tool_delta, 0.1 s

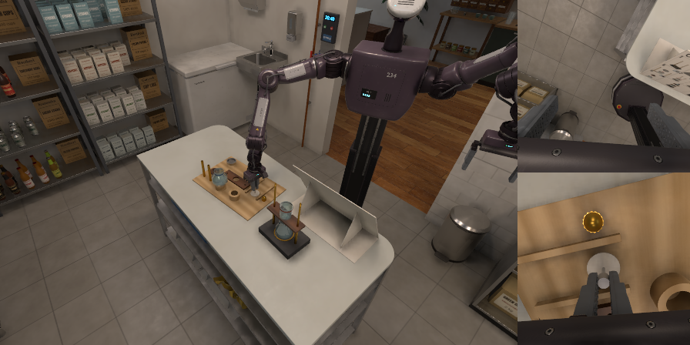R -22 1034 1101, -1 100 0, -77 -1 -64, 13. L 683 553 657, 0 100 0, -88 0 48, 110. Base. Camera 1087, 0 65 76, 100 0 0

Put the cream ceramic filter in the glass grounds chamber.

R500500494500500500494 L500500500500500500500 B500500500
